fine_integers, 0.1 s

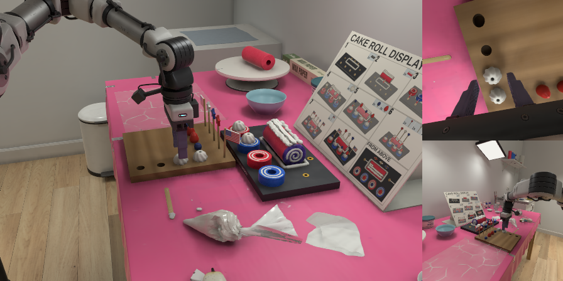R 618 48 818, 0 0 -100, 2 100 0, 49. Base. Camera 455 -801 1280, 24 86 -46, 96 -28 -1
61761,4797,81758,250,31368,-22,4912,0,0,0

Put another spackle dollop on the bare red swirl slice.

61761,4796,80158,247,31364,-13,4912,0,-7,-5
